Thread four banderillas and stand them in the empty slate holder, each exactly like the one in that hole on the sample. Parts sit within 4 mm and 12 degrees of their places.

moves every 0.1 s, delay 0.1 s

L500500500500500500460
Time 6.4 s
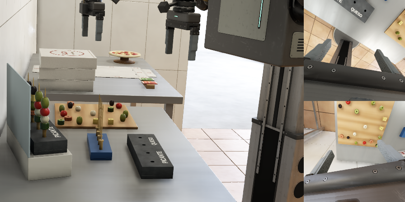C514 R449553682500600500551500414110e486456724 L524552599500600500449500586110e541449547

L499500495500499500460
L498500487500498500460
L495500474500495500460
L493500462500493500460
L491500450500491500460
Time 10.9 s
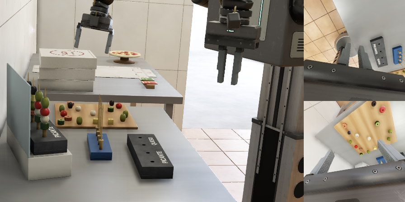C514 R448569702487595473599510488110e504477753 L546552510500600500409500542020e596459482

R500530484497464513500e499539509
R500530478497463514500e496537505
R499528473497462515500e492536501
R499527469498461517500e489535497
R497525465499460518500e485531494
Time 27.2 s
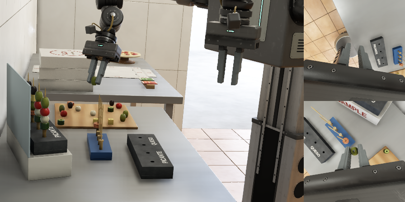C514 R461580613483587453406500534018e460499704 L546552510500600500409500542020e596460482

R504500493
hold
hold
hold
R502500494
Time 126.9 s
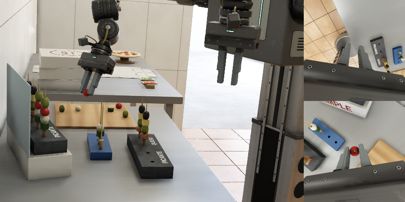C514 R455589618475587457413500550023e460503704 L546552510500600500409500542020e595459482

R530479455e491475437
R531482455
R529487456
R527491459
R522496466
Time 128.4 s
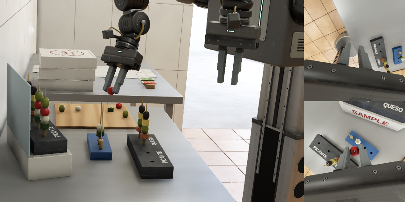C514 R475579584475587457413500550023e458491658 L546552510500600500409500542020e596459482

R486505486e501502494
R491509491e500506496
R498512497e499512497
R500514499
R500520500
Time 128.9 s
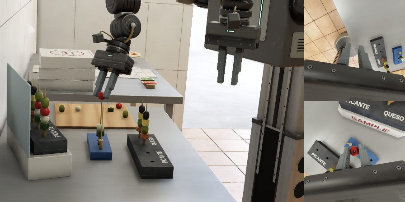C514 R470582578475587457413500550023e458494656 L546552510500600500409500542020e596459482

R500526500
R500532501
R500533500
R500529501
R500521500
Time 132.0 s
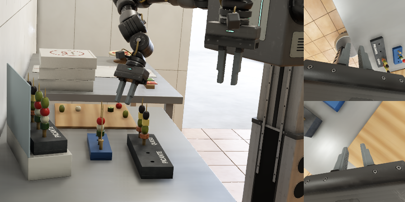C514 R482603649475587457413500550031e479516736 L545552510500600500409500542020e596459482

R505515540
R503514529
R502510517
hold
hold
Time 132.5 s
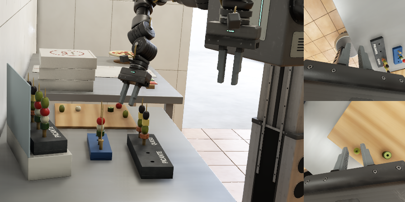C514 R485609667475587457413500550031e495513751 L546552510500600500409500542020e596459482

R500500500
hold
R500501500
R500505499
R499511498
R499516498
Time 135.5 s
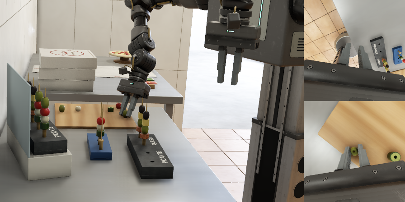C514 R484620667475587457413500550019e490519747 L546552510500600500409500542020e596459482

R500477497
R499468490
R498466478
R497469463
R496473451
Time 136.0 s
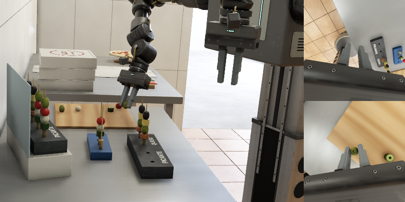C514 R484609664475587457413500550019e492515749 L546552510500600500409500542020e596459482

R495475445
R494475443e441496430
R495475443e440484417
R495474444e447471408
R495474445501500500500e459464407
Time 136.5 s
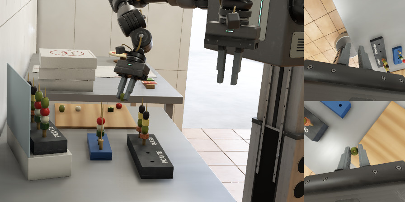C514 R482596638475586456413500549019e469515722 L545552510500600500409500542020e596459482

R495474444e470460409
R495475444e483460417
R495476444e492464426
R495479443e499469433
R496484444
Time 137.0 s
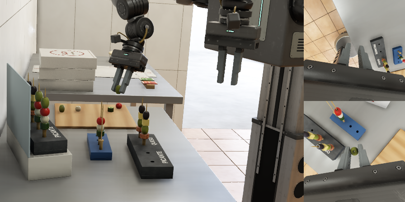C514 R479584611475587457413500549019e456497682 L545552510500600500409500542020e596459482

R496489447
R496494456
R497497467
R498499480
R499499491
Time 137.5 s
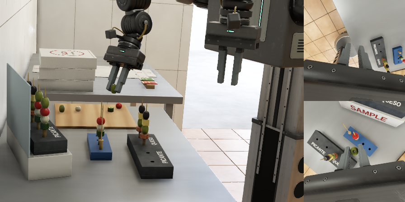C514 R477579588475587457413500549019e458491660 L546552510500600500409500542020e596460482

hold
hold
hold
R495501495
R490501489
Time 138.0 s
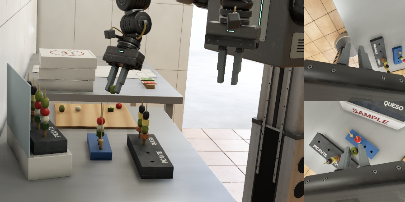C514 R477579586475587457413500549019e458491658 L546552510500600500409500542020e596460482

R484501484
R483502482
R486506486
R492510492
R497514498e499510498
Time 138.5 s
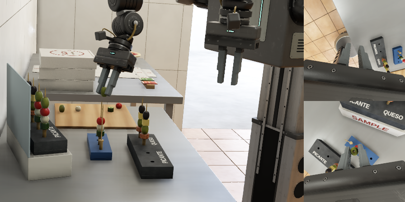C514 R470580579475587457413500549019e458493657 L546552510500600500409500542020e596460482

R500517500e499512497
R500522500e499516497
R501528500e499521497
R500527500
R500521500
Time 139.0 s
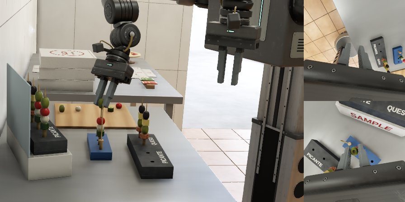C514 R470590579475587457413500549019e457500655 L546552510500600500409500542020e596460482

R500513501
hold
hold
hold
hold
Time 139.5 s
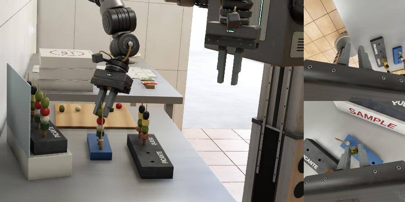C514 R470596579475587457413500549019e457505655 L546552510500600500409500542020e596459482

hold
R500500500500500500512
hold
hold
hold
R500497500502500499500
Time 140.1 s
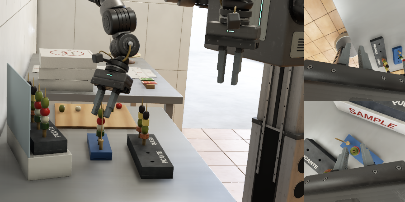C514 R470596579475587457413500549031e457505655 L546552510500600500409500542020e596459482

R500492500506500497500
R500488500510500494500
R501487501513500493500
R501490501514500492497
R501493501515500492500
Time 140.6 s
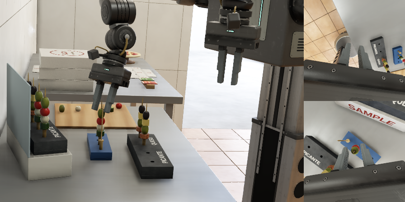C514 R470592579482593469413500549031e459499651 L546552510500600500409500542020e596459482

R501496502516500491500
R501498502516500491497
R501498502515500492500
R501498501514500493500
R501498501510500494500
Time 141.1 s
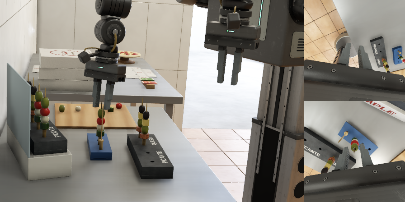C514 R470590580496600493413500549027e463494640 L546552510500600500409500542020e596459482

hold
hold
hold
hold
hold
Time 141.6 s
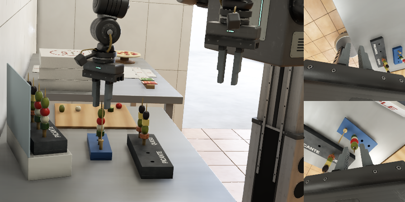C514 R470590580500600499413500549027e465494635 L546552510500600500409500542020e596459482

R500500500501500500473
hold
R500500500
hold
hold
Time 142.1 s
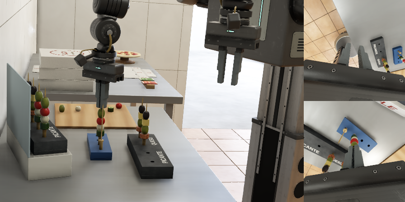C514 R470590580500600500413500549002e465494634 L546552510500600500409500542020e596459482

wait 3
R500493500
R500484500
R500475500
R502472500
R509476497
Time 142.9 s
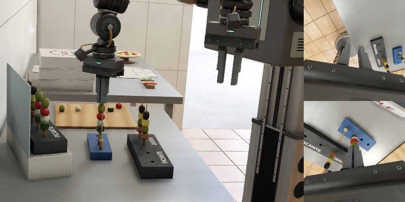C514 R470585580500600500413500549002e465491635 L545552510500600500409500542020e596459482

R517484492
R530492486
R541499481500500500500e514498475
R550503477
R553503475
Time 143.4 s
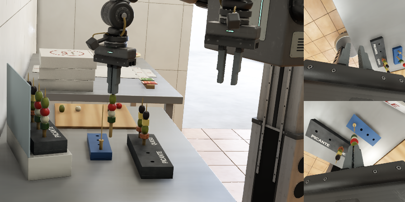C514 R480578575500600500413500549002e469486630 L545552510500600500409500542020e596459482

R551503476
R545503479e523499469
R534503485e521491476
R524501489
R513500494
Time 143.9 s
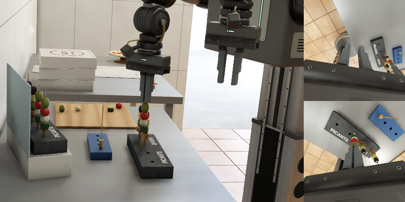C514 R503580565500600500413500549002e479486615 L546552510500600500409500542020e596460482

hold
hold
hold
hold
hold
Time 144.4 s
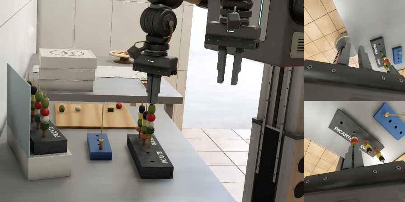C514 R506580563500600500413500549002e481485613 L545552510500600500409500542020e596459482

R500502500
R499505500
R499506499
R499506499
R500506500
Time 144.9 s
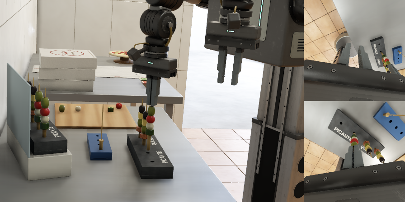C514 R506581563500600500413500549002e481486613 L546552510500600500409500542020e596459482

R501507500
R501506500
R500506500
R500506501
R500507501
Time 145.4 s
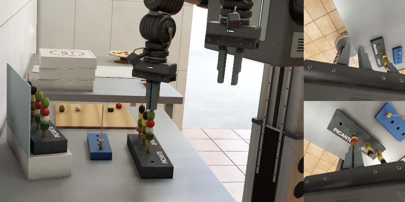C514 R506584563500600500413500549002e481488612 L546552510500600500409500542020e596459482

R500506500
R500506500
R500506500
R500507501
R500505500
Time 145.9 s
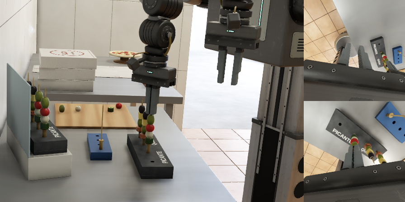C514 R506587563500600500413500549002e481491612 L546552510500600500409500542020e596459482

hold
R500500500
hold
hold
R500500500500500500518
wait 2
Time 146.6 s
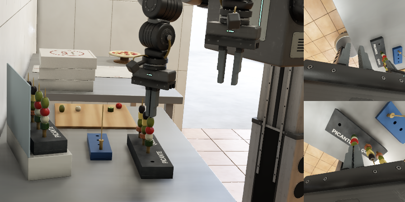C514 R506589563500600500413500549002e481492611 L546552510500600500409500542020e596459482

hold
hold
hold
R500495501
R500488501
R500478501
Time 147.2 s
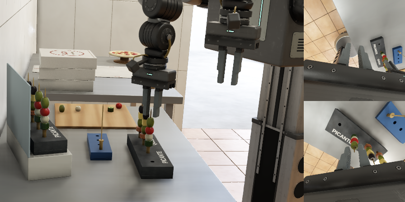C514 R506588563500600500413500549020e481492611 L546552510500600500409500542020e596459482

R499469502
R497470507499500501513
R492480517498501501500
R486495529497502502500
R480506541496502502500
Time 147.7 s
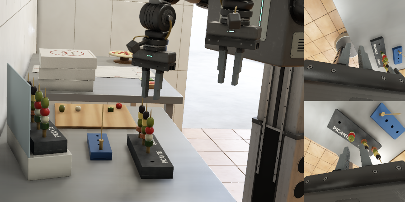C514 R504577567499600498413500550032e479483616 L546552510500600500409500542020e596459482

R474513552494502503500e469504547
R470517561493502504500e466506558
R468518566493503505500
R469518568493503505500
R470517568493503504500
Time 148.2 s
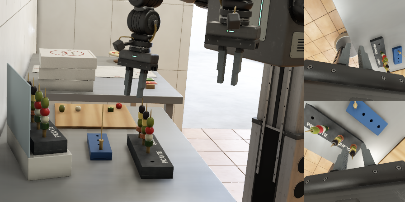C514 R491583593492599488415500553033e464485640 L546552510500600500409500542020e596459482

R473518569493503504500
R476519571493503505500e487524589
R480519571493503505500e497524595
R484518572493503505500
R488518573493503505500
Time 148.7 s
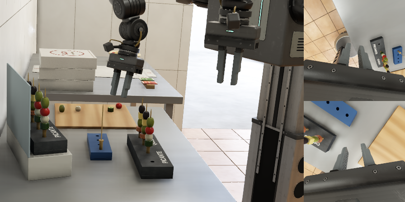C514 R479592626484596477418500557033e456496680 L545553510500600500409500542020e596459482

R490517574493503505500
R491518574494503505500
R491518574494503505500
R491518573493503506500
R490518566494503506500
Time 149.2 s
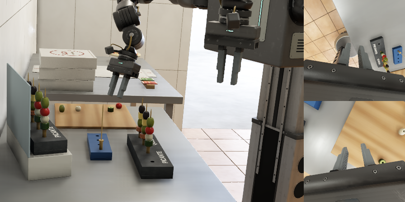C514 R474601661475591468421501561033e478511736 L545552510500600500409500542020e596460482

R490518556495502505500
R491517541496501504500
R492515529497501503500
R494510517498501502500
R497505508
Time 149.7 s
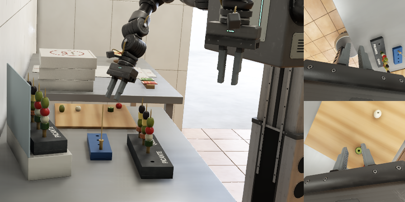C514 R470609683468587462423499564033e505509758 L546552510500600500409500542020e596460482

R500501502
hold
hold
R499505498
R498511498
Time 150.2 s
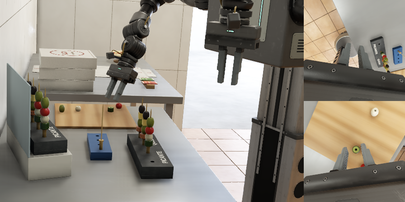C514 R470610685468587462423500564033e506509759 L546552510500600500409500542020e596460482

R498517498
R499520499500500500497
R500520500
R501517500
R501510500
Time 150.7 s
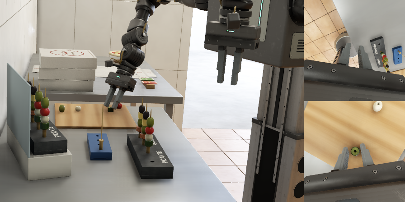C514 R469618684468587462423500564030e500512755 L545552510500600500409500542020e596460482

hold
hold
R500499500500500500497
hold
R500499500500500500497
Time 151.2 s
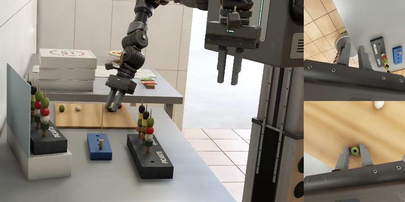C514 R470620684468587462423500564027e498513754 L546552510500600500409500542020e596460482

R500500500
R500500500500500500497
hold
R500500500500500500497
hold
R500500500500500500497
R500500500500500500497
R500500500500500500497
R500500500500500500497
hold
R500500500500500500497
R500496500
